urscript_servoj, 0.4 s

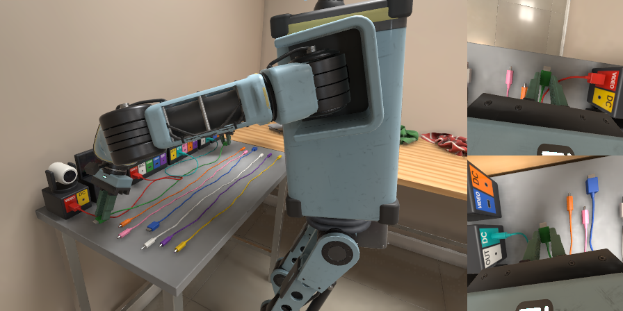R joints 75 53 -91 96 56 -89 141, 436 -404 852, -1 -42 -91, -100 5 -1, 20. L joints 83 28 -99 74 59 -84 130, 538 270 845, 11 40 -91, 97 -24 1, 20. Torso joints 505. Base. Camera -19 771 1320, 31 -87 -39, -94 -35 4
servoj([1.3169, 0.9309, -1.5899, 1.6685, 0.9693, -1.5602, 2.4643]) # right
rq_move(209) # right
servoj([1.4496, 0.4893, -1.7329, 1.2889, 1.0276, -1.4663, 2.2704]) # left
rq_move(209) # left
set_torso([0.505])
set_base([0.000, 0.000, 0.0000])

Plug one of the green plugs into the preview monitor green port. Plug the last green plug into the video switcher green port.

servoj([1.3867, 0.8386, -1.6042, 1.7801, 0.9382, -1.6257, 2.3563]) # right
rq_move(255) # right
servoj([1.5179, 0.5360, -1.7822, 1.4411, 0.9974, -1.4151, 2.1093]) # left
rq_move(255) # left
set_torso([0.504])
set_base([0.000, 0.000, -0.0001])
